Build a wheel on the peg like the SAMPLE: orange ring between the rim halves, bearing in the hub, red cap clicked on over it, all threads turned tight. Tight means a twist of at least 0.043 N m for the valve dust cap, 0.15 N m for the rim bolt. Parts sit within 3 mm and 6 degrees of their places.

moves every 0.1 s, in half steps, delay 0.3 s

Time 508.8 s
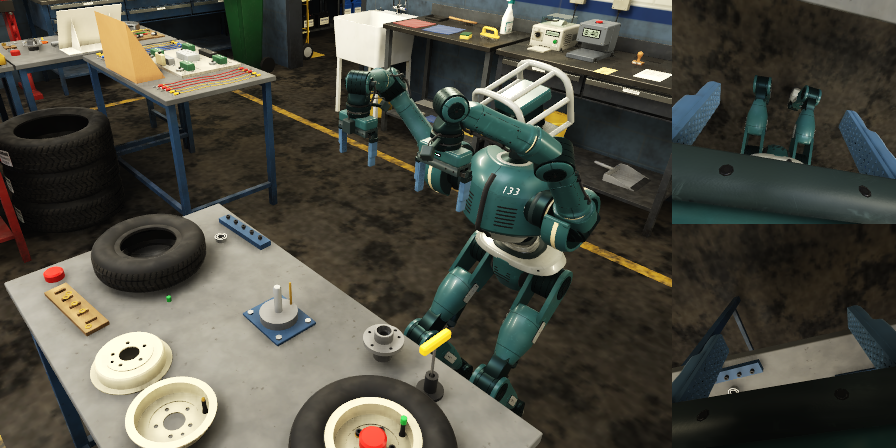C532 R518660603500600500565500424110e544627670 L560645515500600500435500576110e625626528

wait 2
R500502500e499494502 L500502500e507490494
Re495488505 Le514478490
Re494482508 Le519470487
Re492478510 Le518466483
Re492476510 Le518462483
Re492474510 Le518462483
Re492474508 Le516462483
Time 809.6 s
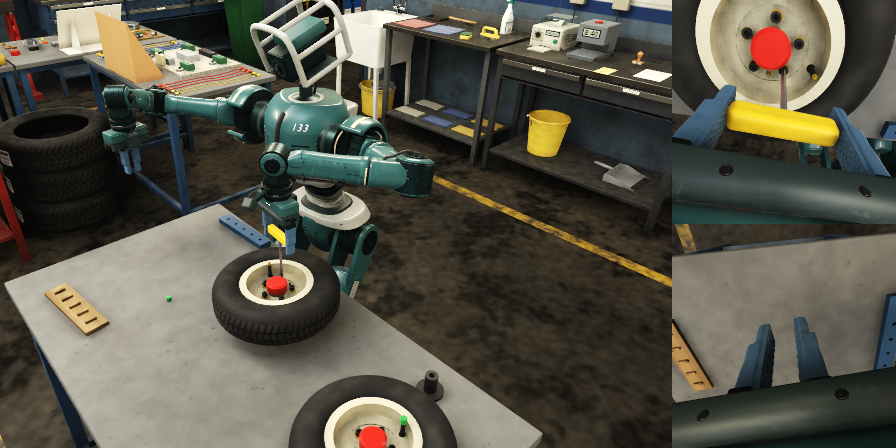C532 R357670599500600499565501576020e356643669 L469677516499600500438500578084e544629512

L500470500500494500500
L499460498500484500500
L498458494500464500500
L494464491500434500500e493476506
L493472489500406500500e491476506
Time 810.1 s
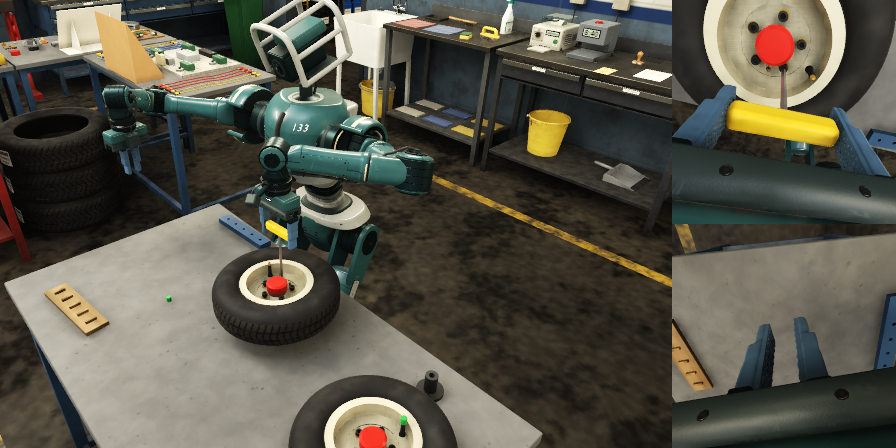C532 R357670599500600499565500576020e356643669 L469673516499600500428500569084e544627513

L493482489500392500500e493478506
L493490487501388502500
L491494488501386502500
L491496488500386500500
L493498487500388500500e493482506
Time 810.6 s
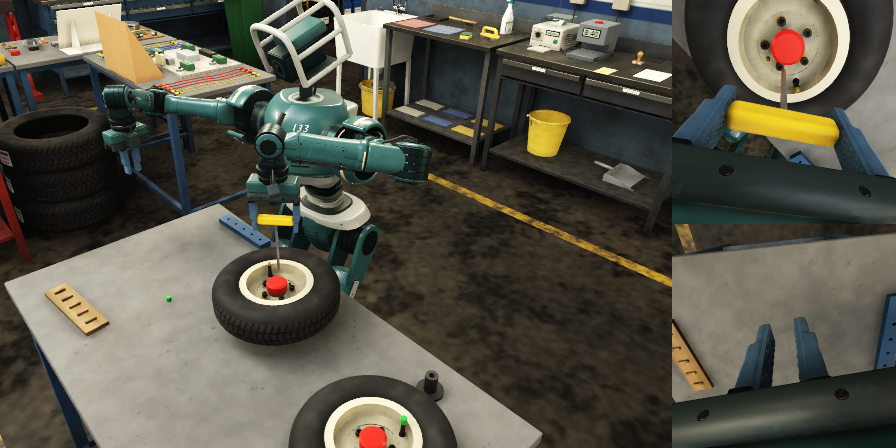C532 R357670599500600499565501576020e356644669 L467665514500600500400500499084e542622514

L493500487501388502500e496480507
L493500487501386502500e495484505
L493502487500386500500e493486504
L490504486500386500500e491486504
L491504488500388500500e491486504
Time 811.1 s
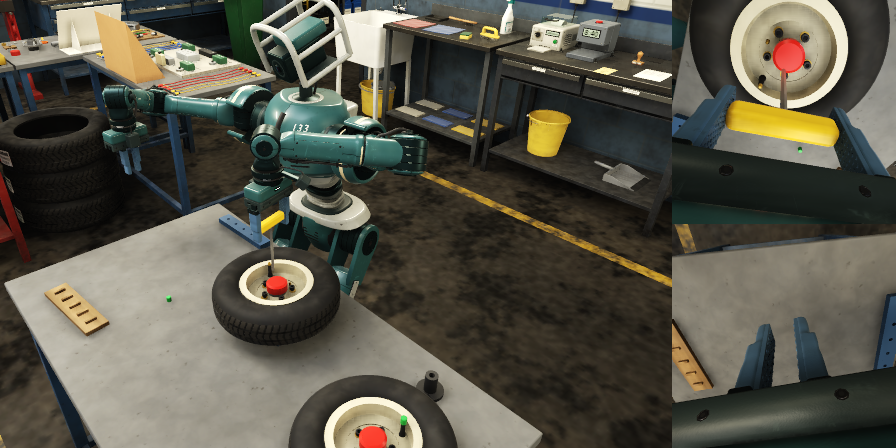C532 R357670599500600499565500576020e356644669 L465664510499600500453500412084e540618515

L493504487500386500500e491486504
L493504487500386500500e491486504
L493506487501386502500e491486504
L493506487500386500500e491484506
L493508487500386500500e487484505
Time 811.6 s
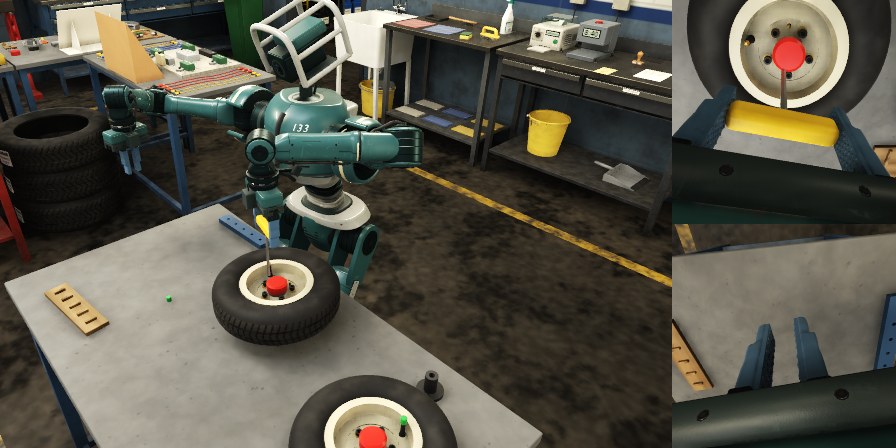C532 R357670599500600499565501576020e356643669 L463665507500600500556500417084e538614516

L491512488500388500500e487486505
L493516487500396500500
L493518489500410500500e492508494
L496520493500436500500e496514491
L499520496500462500500
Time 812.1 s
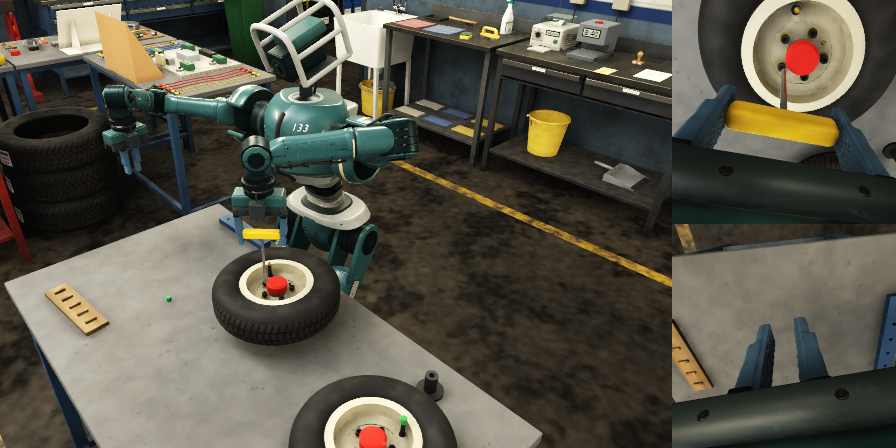C532 R357670599500600499565500576020e356643669 L460668503500600500600500508084e535610518

L500512500500482500500
L500504500
hold
hold
L501508502
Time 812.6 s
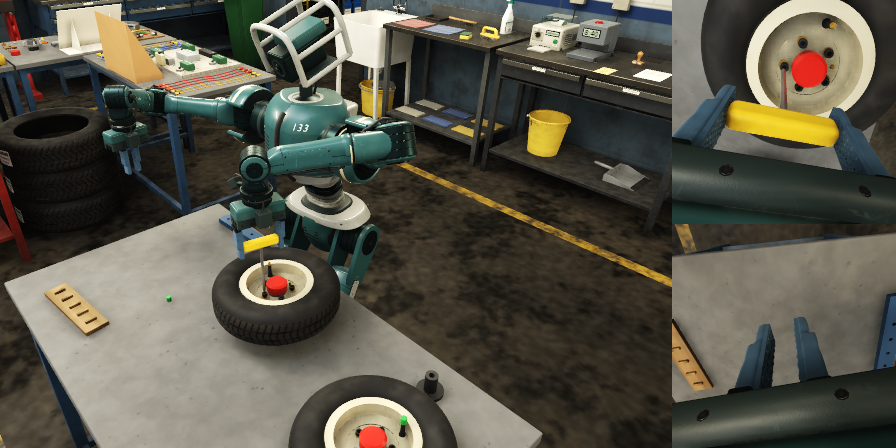C532 R357670599500600499565501576020e356643669 L460672502500600500587500549084e533611517

L501514502
L501516502502502499500
L500514500502512501500
L500508500501550502500
L500502500500592500500
L500504500500614500500
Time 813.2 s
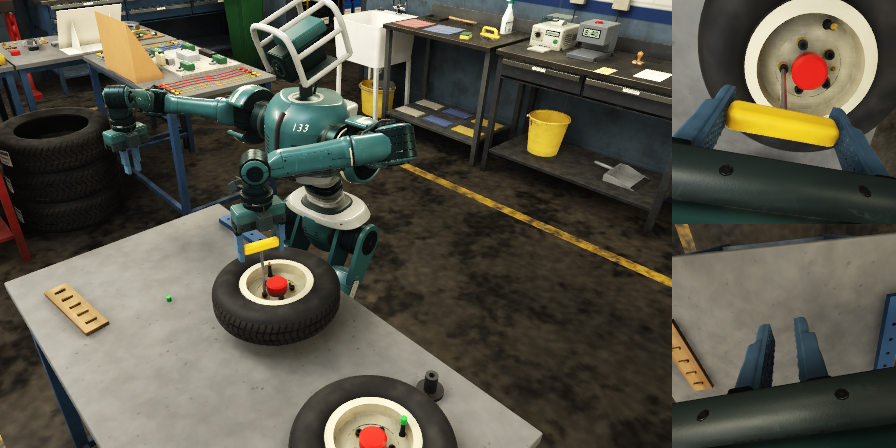C532 R357670599500600499565500576020e356643669 L460675502500600501588500548084e533612516

L500502500501616502500e502516493
L502502499501616502500
L500504500501616502500
L499504498502616499500e501512496
L499504498502616499500
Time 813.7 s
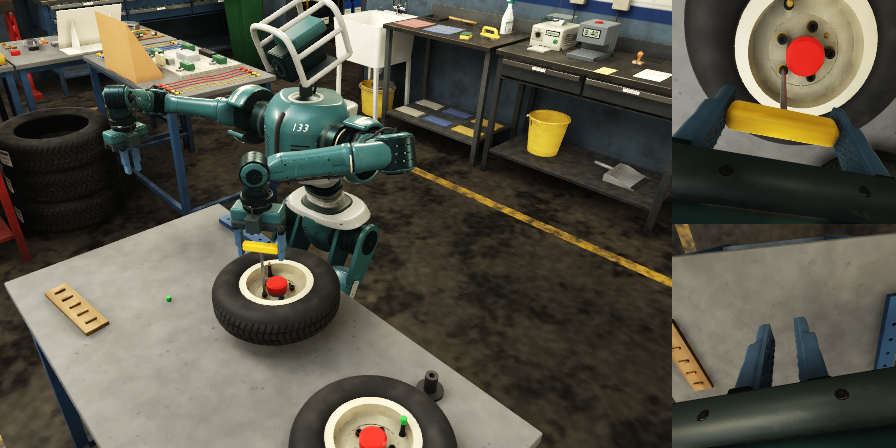C532 R357670599500600499565501576020e356643669 L460676502500600501596500471084e534616514

L500504500501616502500
L500504500501616502500
L500504500502616501500e501512496
L499504498502616499500
L500504500502616499500
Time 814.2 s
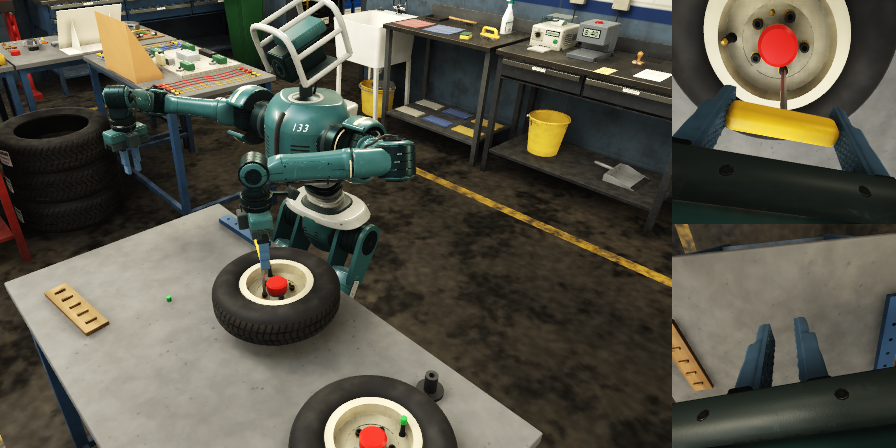C532 R357670599500600499565501576020e356643669 L460676502501600500517500402084e534620513

L500504500502616499500
L500504500500616500500e501510498
L500504500500616500500
L500504500502616499500
L500504500502616499500e501508498
